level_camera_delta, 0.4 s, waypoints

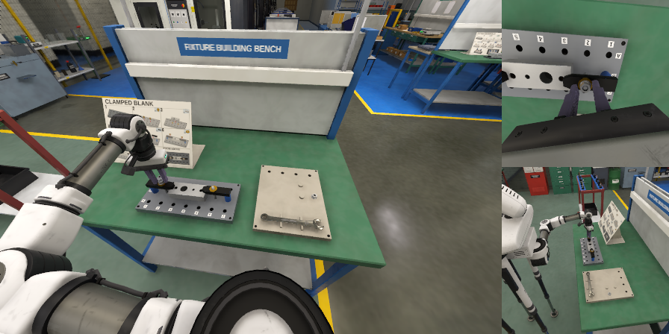R -336 465 412, 0 100 0, -99 0 -16, 26. Base. Head 8 44. Camera 548, 0 70 72, 100 0 0

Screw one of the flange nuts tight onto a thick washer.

R500500500500447500500 B500500500
